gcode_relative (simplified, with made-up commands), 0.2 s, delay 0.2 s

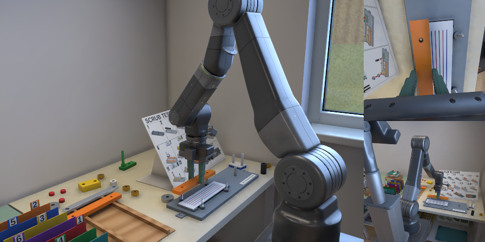R 458 -133 65, 0 1 -100, -100 0 0, 30. Base. Camera -115 690 508, 59 -77 -24, -80 -61 -1

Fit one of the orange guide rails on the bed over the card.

G91 G1 X0.9 Y0.2 Z-3.2 A0.0 B0.0 C0.0 S22.5
